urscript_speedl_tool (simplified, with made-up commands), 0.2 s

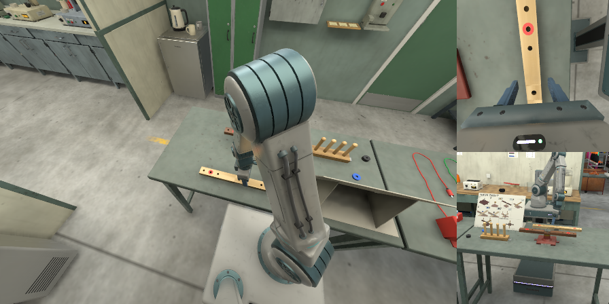R 89 666 318, 16 99 -4, -27 0 -96, 62. Base. Camera 728, 0 82 57, 100 0 0

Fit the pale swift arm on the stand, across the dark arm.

speedl(in_tool([0.000, 0.000, 0.000, 0.00, 0.00, 0.00]), a=5)
rq_move(112)
set_base([0.000, 0.000, 0.00])
